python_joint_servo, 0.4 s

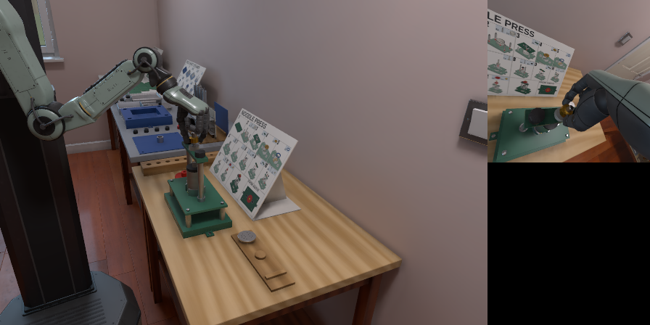R joints -67 9 118 -10 -92 14, 303 473 1031, 0 0 -100, 65 76 0, 9, tips 10 35 149, 30 73 150, 8 54 85, -14 50 75. Torso joints 765. Base. Camera 1246 85 1397, -78 47 -40, 51 86 3
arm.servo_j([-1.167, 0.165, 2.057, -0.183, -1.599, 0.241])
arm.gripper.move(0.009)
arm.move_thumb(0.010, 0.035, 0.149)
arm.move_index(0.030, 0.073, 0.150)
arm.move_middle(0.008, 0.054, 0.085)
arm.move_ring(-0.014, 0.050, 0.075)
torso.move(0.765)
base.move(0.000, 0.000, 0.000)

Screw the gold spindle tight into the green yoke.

arm.servo_j([-1.169, 0.165, 2.058, -0.186, -1.601, 0.242])
arm.gripper.move(0.000)
arm.move_thumb(0.026, 0.050, 0.144)
arm.move_index(0.024, 0.061, 0.146)
arm.move_middle(0.008, 0.054, 0.084)
